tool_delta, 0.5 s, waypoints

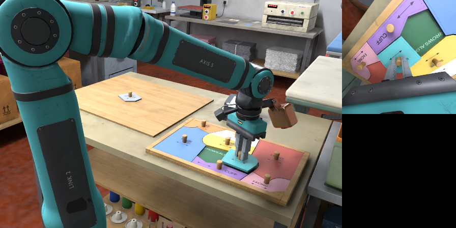R 226 478 803, 0 100 -1, -50 1 87, 14. Camera 1322, 2 41 91, 100 -5 0

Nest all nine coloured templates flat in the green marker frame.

R498497508500500500486
